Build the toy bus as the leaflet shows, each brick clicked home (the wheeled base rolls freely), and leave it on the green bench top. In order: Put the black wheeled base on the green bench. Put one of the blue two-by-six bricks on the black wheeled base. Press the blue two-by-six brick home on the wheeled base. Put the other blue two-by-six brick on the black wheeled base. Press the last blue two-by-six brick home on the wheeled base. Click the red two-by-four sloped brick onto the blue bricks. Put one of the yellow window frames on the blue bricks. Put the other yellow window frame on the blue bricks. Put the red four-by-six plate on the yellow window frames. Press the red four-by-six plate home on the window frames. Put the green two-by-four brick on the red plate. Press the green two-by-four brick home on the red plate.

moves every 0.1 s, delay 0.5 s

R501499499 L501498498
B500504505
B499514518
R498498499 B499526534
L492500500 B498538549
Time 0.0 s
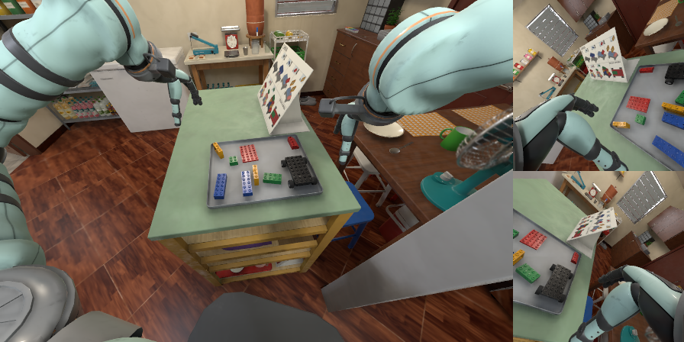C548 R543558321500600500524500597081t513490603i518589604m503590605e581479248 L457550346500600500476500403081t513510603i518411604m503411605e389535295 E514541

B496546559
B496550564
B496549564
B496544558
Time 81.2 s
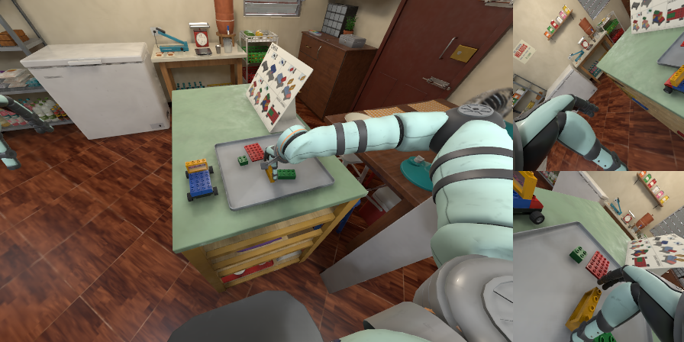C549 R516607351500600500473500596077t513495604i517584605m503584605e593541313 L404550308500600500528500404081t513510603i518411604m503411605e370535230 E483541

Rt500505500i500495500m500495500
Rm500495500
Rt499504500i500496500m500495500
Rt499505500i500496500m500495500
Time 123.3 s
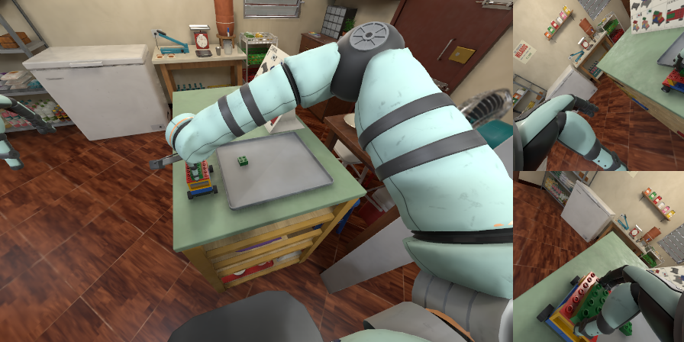C548 R459592336493600499468499595057t514502605i518572605m503572604e537517317 L404550309500600500528500404081t513510603i518411604m503411605e370536232 E483541

R502514498
R501507499t501532496i499480498m500490499
R501503500t500512500i500492500m500496500
R501499499495500498500t500499500i500501500m500501500
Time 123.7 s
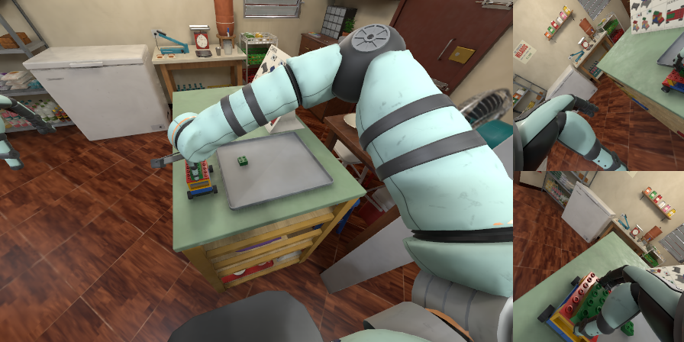C548 R459592336492600498468499595057t514502605i518572605m503572604e537517317 L404550309500600500528500404081t513510603i518411604m503411605e369536232 E483541

R502498497t500499500i500501500
Rt500499500i500502500m500502500
Rt500499500i500502500m500503500
Rt500496500i500506500m500507500
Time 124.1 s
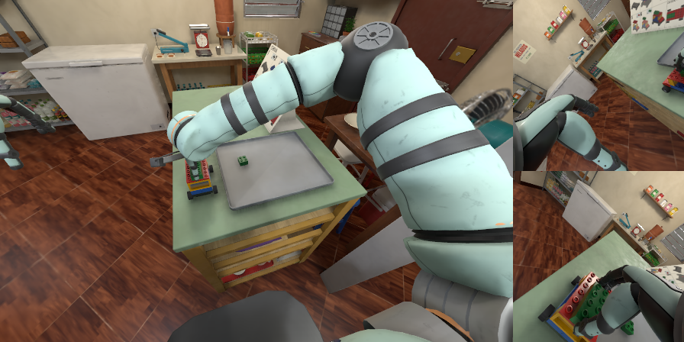C548 R459592335492600496468501595057t514502605i518572605m503572604e538517316 L404550309500600500528500404081t513510603i518411604m503411605e370535231 E483541

Rt500493499i500510500m500513501
Rt499495500i500508500m501513501
R502501500t499499500m501511501
R502502500m501508500
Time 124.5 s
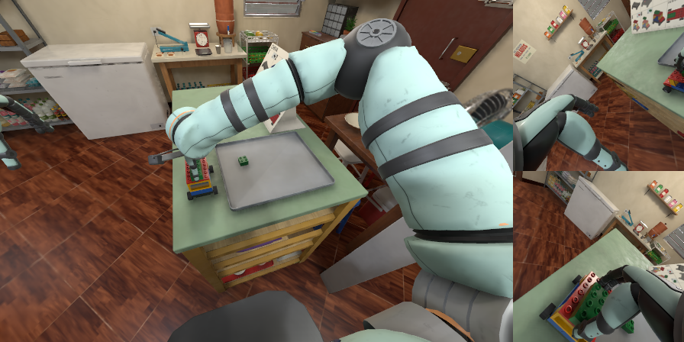C548 R460591334494600493468504595062t514499605i518575605m503573604e539516315 L404550308500600500528500404081t513510603i518411604m503411605e370535230 E483541

Rm500505500
Ri500497501
Rm500502501
Ri499496501m500501501
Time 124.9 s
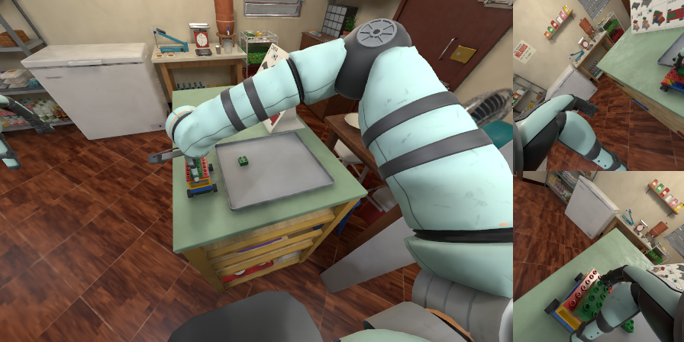C548 R460591334494600493468505595080t513493604i518585605m503585605e539516315 L404550308500600500528500404081t513510603i518411604m503411605e370535230 E483541

R501501499i499495501
R501498499500500499500m500500501
R501494498502500498500i499495501
R500486498503501497500i500499501m500499500
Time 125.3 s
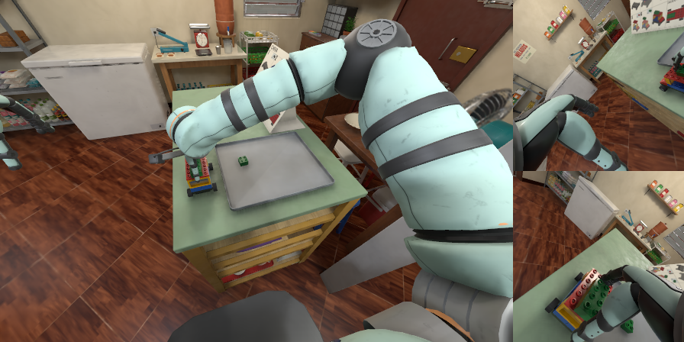C548 R460591335494600493468504595080t513495605i518587605m504588605e539516316 L404550308500600500528500404081t513510603i518411604m503411605e370535230 E483541

R500483497504501496500t500504500i500496500m500497500
R501486497504500497500t500510500i501491499m500492499
R501491498t500511500m500489500
Rt500510500i500491500m500489500
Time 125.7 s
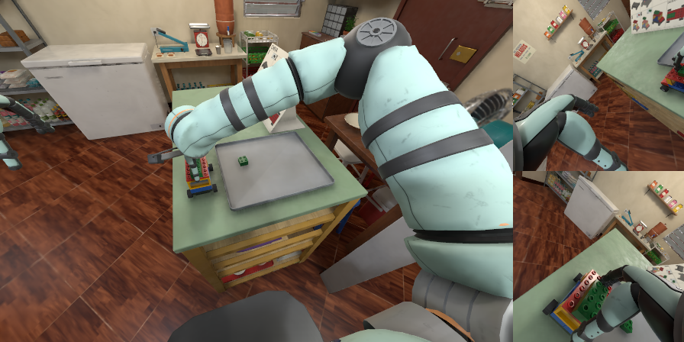C548 R460590334495600494468504595078t513495605i517583605m504588606e539516315 L404550308500600500528500404081t513510603i518411604m503411605e370535230 E483541

Rt500511500i500495500m500488500
Rt500504500i500495500m500488500
Rt500503500i500496500m500495500
Rt500503500i500496500m500496500
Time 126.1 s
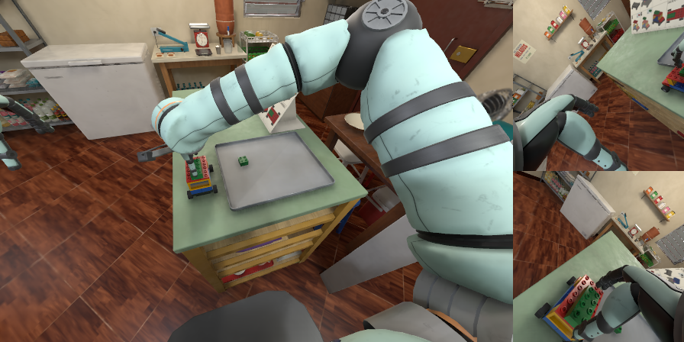C548 R459585334499600500469500595065t513501605i518575606m504582605e537511313 L404550308500600500528500404081t513510603i518411604m503411605e370535230 E483541

hold
Rt500504499i500496499m500497499
Rt500500499i500499500m500499500
Rt500501500
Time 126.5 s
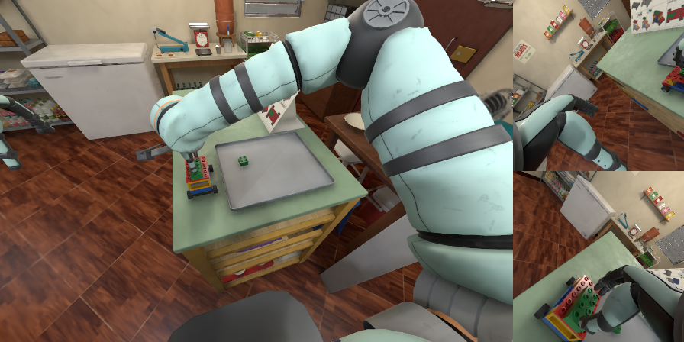C548 R459584334499600499469500595045t513511605i518568605m504567606e536511312 L404550308500600500528500404081t513510603i518411604m503411605e370535230 E483541

Rt500499500
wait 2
R501500500
R501502501
R500503501501501500500
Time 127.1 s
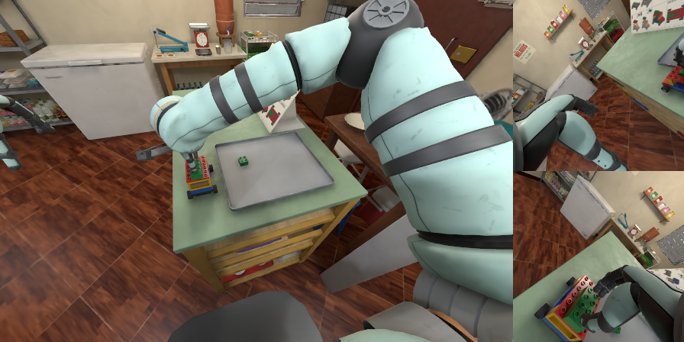C548 R459584334500600500469500595038t513514604i518564605m504565605e536511312 L404550308500600500528500404081t513510603i518411604m503411605e370535230 E483541

R500504501e495501499
R501505500
R502506499
R503509499501500500500m499501500
R503511500t500501500
R502512500i500501500m499501501
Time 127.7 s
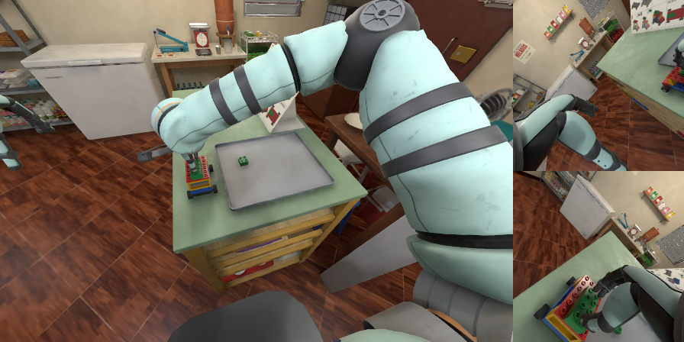C548 R459586334500600500470500595039t513513604i518564605m504565605e536511312 L404550308500600500528500404081t513510603i518411604m503411605e370535230 E483541

R502512500m500501501
R502512500498500499500
R502512500t501501501m500502502
Ri500501501
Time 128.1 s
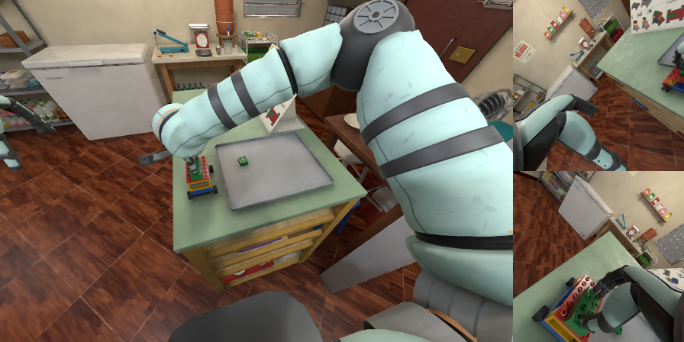C548 R459587335499600502470497595038t513513604i518564605m504564605e534512313 L404550308500600500528500404081t513510603i518411604m503411605e370535231 E483541

hold
hold
Ri500500501
hold
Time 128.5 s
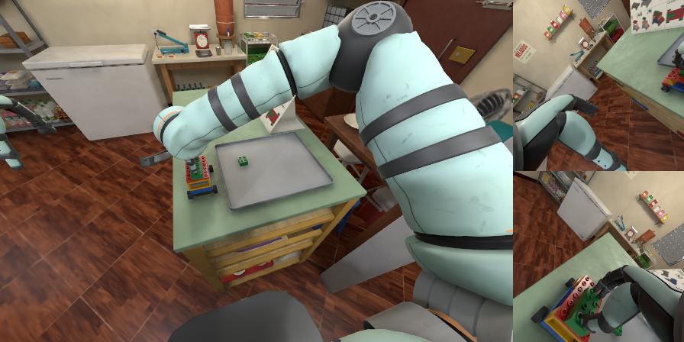C548 R458587336498600504470496595038t512514604i518564605m503564604e534512313 L404550309500600500528500404081t513510603i518411604m503411605e370535231 E483541

hold
Rm500501502
Rt501499500
hold
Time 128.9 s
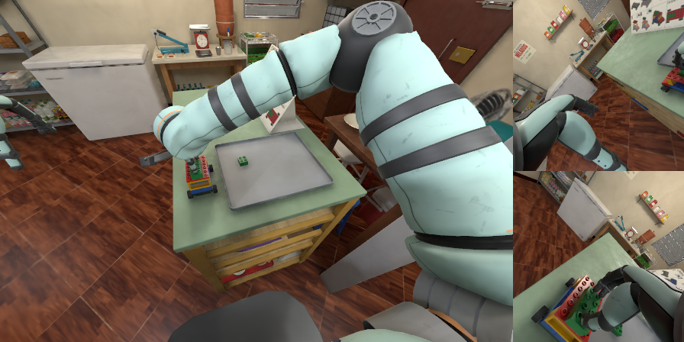C548 R458587336498600504470496595038t512515605i518565605m503565605e534512313 L404550309500600500528500404081t513510603i518411604m503411605e370535232 E483541

R502514499498500499500
R503514499499500500500
R503515499500500500500t502499500
R502516499499500500500m500502502
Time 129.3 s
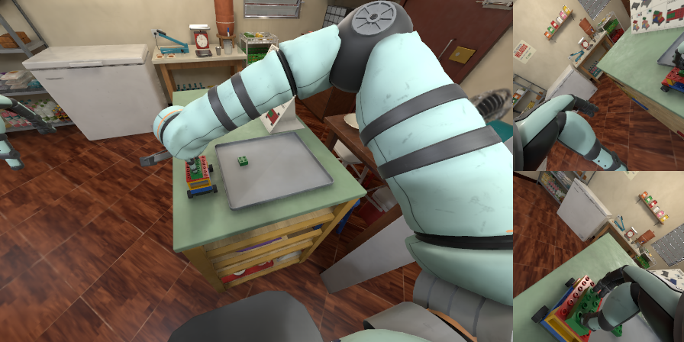C548 R458587336498600504470496595038t512515605i518565605m503565605e534512313 L404550309500600500528500404081t513510603i518411604m503411605e370535232 E483541

hold
hold
R502515500i500499500
hold
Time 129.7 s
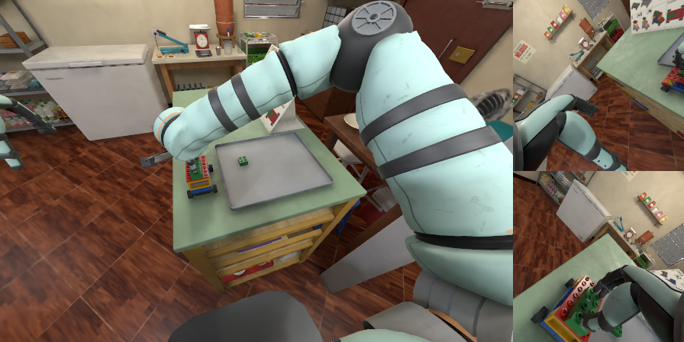C548 R458587336497600505470494595038t512514605i518565606m503564605e534512314 L404550309500600500528500404081t513510603i518411604m503411605e370535232 E483541

hold
R502512500
R502508499
R502505500498500499500t502498500
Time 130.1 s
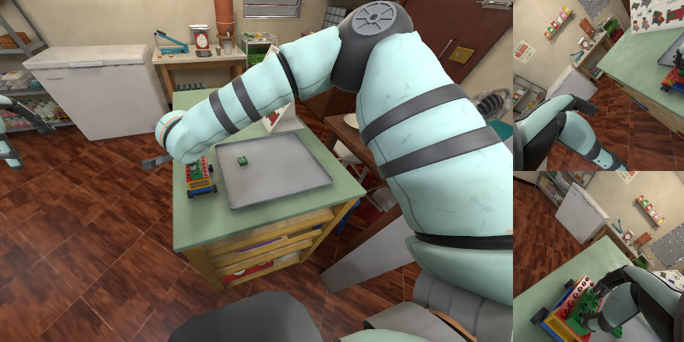C548 R458588336496600507469492595038t512515604i518565606m503565605e534512314 L404550309500600500528500404081t513510603i518411604m503411605e370536232 E483541

R502502500
R502500499t502498501
R502499498
Rt501499501
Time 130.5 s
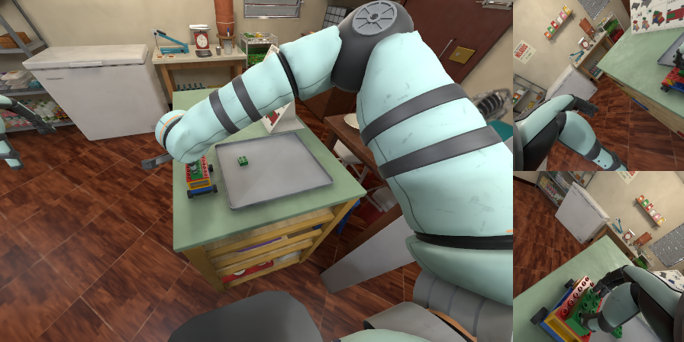C548 R458587336496600507469493595038t513515604i518565606m503565605e534512314 L404550309500600500528500404081t513510603i518411604m503411605e370535232 E483541

hold
R502500499
Rt500501500
Rt499499500i500502500m500502500
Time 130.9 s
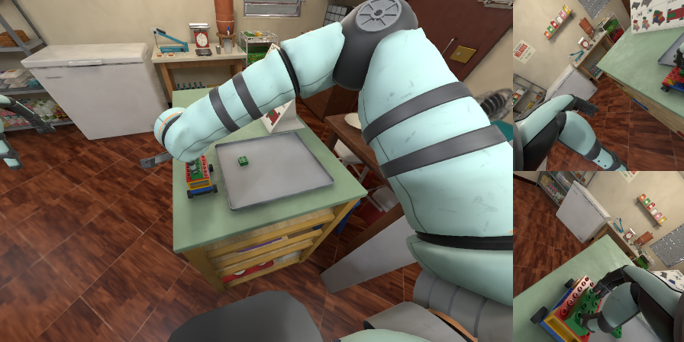C548 R459587335497600506469494595038t513513604i518564606m503565606e535511312 L404550308500600500528500404081t513510603i518411604m503411605e370535230 E483541

R504494497t499493499i500508500m500508499
R507487494t499487499i500513500m500515499
R512475490499500499500t499484500i500516500m500516499
R517464485497500499500t500483499i500516499m500516499
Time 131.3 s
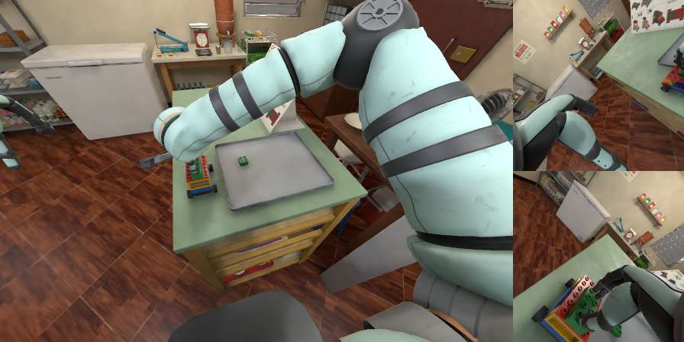C548 R459587335497600505469494595040t514513605i518564606m503566607e535511312 L404550308500600500528500404081t513510603i518411604m503411605e370535230 E483541

R520459482497500499500t500488498i500512498
R520459483497500498500
R515469487
R510480492498500499500m500501500
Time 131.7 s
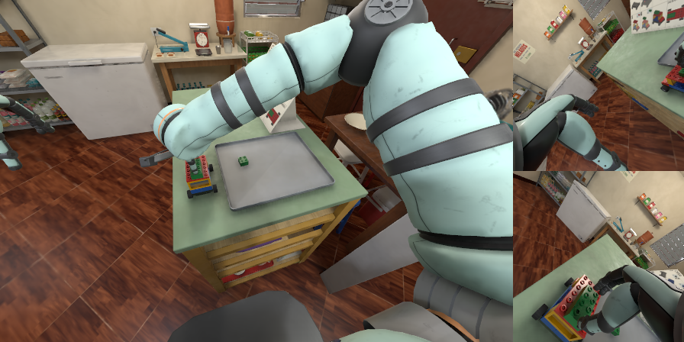C548 R460584334497600505469494595053t513507605i518571606m503573606e537509311 L404550308500600500528500404081t513510603i518411604m503411605e370535230 E483541

R505490496
hold
R501498499
hold
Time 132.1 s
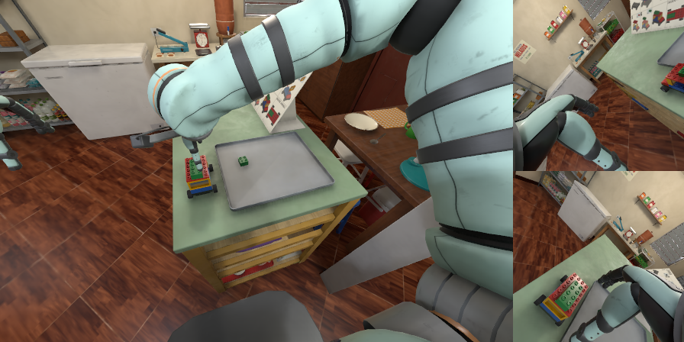C548 R468568327499600501469498595081t513490603i518588604m503589605e546498306 L404550308500600500528500404081t513510603i518411604m503411605e370535230 E483541

hold
hold
hold
hold
